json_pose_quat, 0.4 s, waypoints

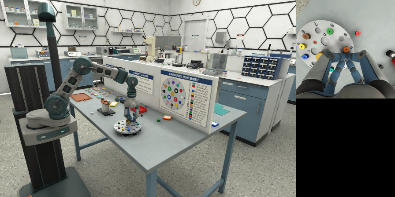R 388 474 899, 0 0 -100, -6 100 0, 10, tips 0 -14 157, 15 0 157, 0 15 157, -15 0 157. Base. Camera 1244 -119 1407, -72 61 -33, 64 76 2
{"arm": {"position": [0.388, 0.474, 0.899], "rotation": [0.001, 0.031, -1.000, 0.001], "gripper": 0.010, "thumb": [0.000, -0.014, 0.157], "index": [0.015, 0.000, 0.157], "middle": [0.000, 0.015, 0.157], "ring": [-0.015, 0.000, 0.157]}, "base": [0.000, 0.000, 0.000]}

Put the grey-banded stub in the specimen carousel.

{"arm": {"position": [0.388, 0.475, 0.899], "gripper": 0.016, "thumb": [0.000, -0.017, 0.157], "index": [0.018, 0.000, 0.157], "middle": [0.000, 0.019, 0.157], "ring": [-0.018, 0.000, 0.157]}}
